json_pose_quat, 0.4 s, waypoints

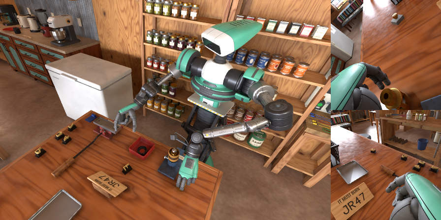R 612 -158 212, 48 40 -78, 63 -77 0, 48, tips 15 3 125, 15 90 126, 7 43 74, -10 41 66, -21 40 59. L 567 173 72, 1 0 -100, -94 -34 -1, 46, tips 15 -16 124, 24 -77 125, 6 -77 125, -10 -40 66, -22 -39 59. Base. Camera 944 328 794, -62 -47 -62, -64 77 6
{"right": {"position": [0.612, -0.158, 0.212], "rotation": [0.113, -0.889, -0.318, -0.310], "gripper": 0.048, "thumb": [0.015, 0.003, 0.125], "index": [0.015, 0.090, 0.126], "middle": [0.007, 0.043, 0.074], "ring": [-0.010, 0.041, 0.066], "little": [-0.021, 0.040, 0.059]}, "left": {"position": [0.567, 0.173, 0.072], "rotation": [0.002, -0.817, 0.577, -0.002], "gripper": 0.046, "thumb": [0.015, -0.016, 0.124], "index": [0.024, -0.077, 0.125], "middle": [0.006, -0.077, 0.125], "ring": [-0.010, -0.040, 0.066], "little": [-0.022, -0.039, 0.059]}, "base": [0.000, 0.000, 0.000]}

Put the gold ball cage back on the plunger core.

{"right": {"thumb": [0.016, 0.003, 0.125], "ring": [-0.010, 0.041, 0.065]}, "left": {"gripper": 0.022, "thumb": [0.015, -0.029, 0.124], "index": [0.024, -0.064, 0.125], "middle": [0.006, -0.065, 0.125], "ring": [-0.010, -0.040, 0.065]}}
